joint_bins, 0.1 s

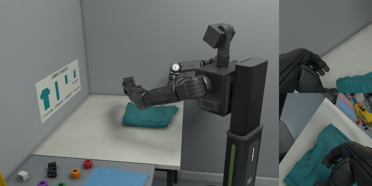R joints 83 41 -90 93 116 -71 -69, 477 -102 97, 2 -5 -100, -41 91 -5, 36, tips 13 15 104, 18 63 105, 4 64 105, -11 64 102, -23 65 92. L joints 68 25 -64 63 70 -44 -7, 707 89 97, 19 -15 -97, -77 59 -24, 35, tips 13 -15 104, 18 -63 105, 3 -64 105, -10 -63 102, -23 -66 92. Torso joints 653. Base. Camera -674 1262 775, 69 -63 -34, -68 -73 -3

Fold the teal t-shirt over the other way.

126 130 128 128 128 130 128 124 128 127 128 128 129 128 128 129 128 128 129 128 128 129 128 128 126 128 125 128 128 127 107 128 127 128 128 128 128 128 128 128 128 128 128 128 129 128 128 128 128 128
